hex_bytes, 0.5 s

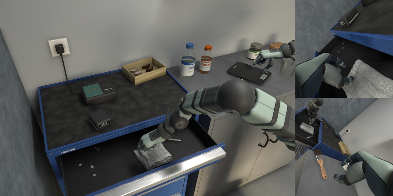R 502 538 913, -31 95 8, -92 -32 23, 18, tips 13 18 104, 13 61 106, 5 37 63, -8 34 55. L 1 733 620, -9 98 17, 95 4 30, 19, tips 13 -17 104, 13 -61 105, 5 -37 61, -8 -34 55. Camera 806, 0 61 79, 100 0 0

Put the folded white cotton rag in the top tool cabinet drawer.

8057FF7FE800800800C6480080080080080080080080080080080080084D73693E87F8518E6B937F38198147F57C880B80080080080080080F
